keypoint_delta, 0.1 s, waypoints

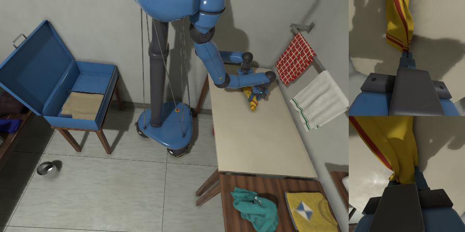R 671 907 831, 0 100 0, 100 0 -3, 39. L 622 878 982, 30 95 -1, -95 30 3, 2. Base. Camera 1215, 8 81 58, 99 -10 0

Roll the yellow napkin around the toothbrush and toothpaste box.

R501500499507501501494500500 L537483501501500501492503501 B501500500
